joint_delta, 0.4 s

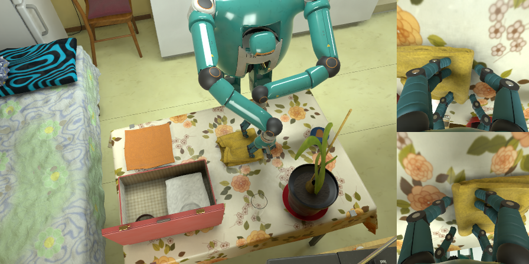R joints 86 26 -94 62 -84 74 -38, 503 -86 28, -12 -9 -99, 1 -100 9, 44, tips 0 -31 145, 12 30 147, -12 30 146. L joints 74 15 -78 87 59 -78 -3, 399 -86 28, 14 -9 -99, 1 100 -9, 43, tips 0 31 145, 12 -30 146, -12 -30 147. Torso joints 486. Base. Camera 1165 -416 1290, -55 6 -84, 18 98 -5

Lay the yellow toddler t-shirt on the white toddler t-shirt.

R496495498493498495498499t500500500i500500500m500500500 L495497496493495506497501t500500500i500500500m500500500 B500500500
